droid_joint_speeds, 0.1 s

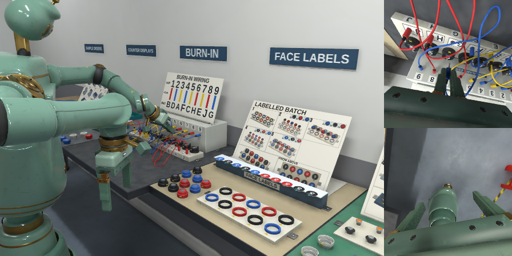R joints 60 98 -59 143 -122 98 -132, 284 -369 157, -1 0 -100, -54 -84 0, 110. L joints 98 42 -112 102 60 -81 -54, 618 262 114, 66 25 -71, -38 93 -3, 10. Torso joints 304. Base. Camera 206 -1095 528, 34 90 -28, 93 -36 -1

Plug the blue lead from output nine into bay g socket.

[0.00, 0.01, -0.01, -0.01, 0.01, -0.02, -0.01, 0.00, -0.29, -0.13, -0.06, -0.25, -0.32, 0.19, 0.02, 1.00, 0.000, 0.000, 0.000, 0.00]
